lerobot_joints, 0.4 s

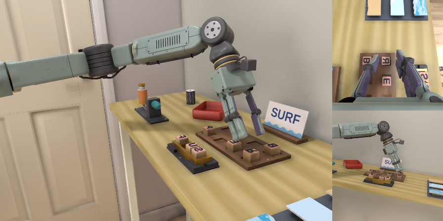R joints 1 92 81 65 70 75 42, 724 -474 82, -16 -50 -85, -96 29 1, 42. Torso joints 617. Camera 247 -811 303, 57 77 -28, 79 -61 -7
{"j1.pos": 0.9, "j2.pos": 92.5, "j3.pos": 81.4, "j4.pos": 64.6, "j5.pos": 69.9, "j6.pos": 75.1, "j7.pos": 42.2, "grip.pos": 35, "t1.pos": 617.4}

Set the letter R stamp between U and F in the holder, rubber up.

{"j1.pos": 1.5, "j2.pos": 91.7, "j3.pos": 82.0, "j4.pos": 63.9, "j5.pos": 70.7, "j6.pos": 73.9, "j7.pos": 42.7, "grip.pos": 35, "t1.pos": 617.4}
